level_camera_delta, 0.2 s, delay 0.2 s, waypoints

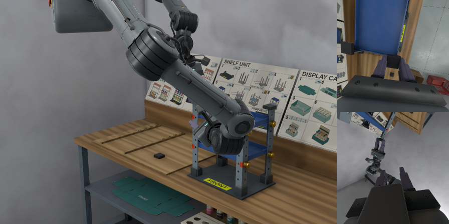R 90 414 1313, -30 0 96, -70 68 -22, 38. L 99 429 1636, 25 97 -2, -74 18 -65, 34. Base. Camera 754, 0 28 96, 100 1 0

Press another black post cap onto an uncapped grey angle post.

R500500500 L503501496500500500466 B500500500
